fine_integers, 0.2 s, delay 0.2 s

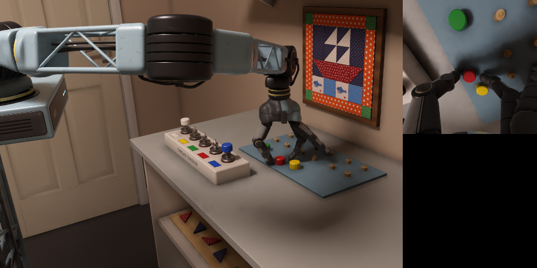R 756 15 34, 0 0 -100, 99 -17 0, 43, tips 0 -34 176, 30 124 157, 0 32 178, -30 124 157. Base. Camera 351 -1066 541, 15 93 -35, 98 -19 -8
75614,1540,3422,-23961,-20272,-14,4339,0,-3449,17594,3034,12412,15742,0,3220,17770,-3034,12443,15697,0,0,0

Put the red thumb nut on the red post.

75595,1571,3332,-23966,-20277,-25,3462,0,-2999,17594,3034,12364,15783,0,2870,17770,-3034,12449,15691,-6,-1,-1
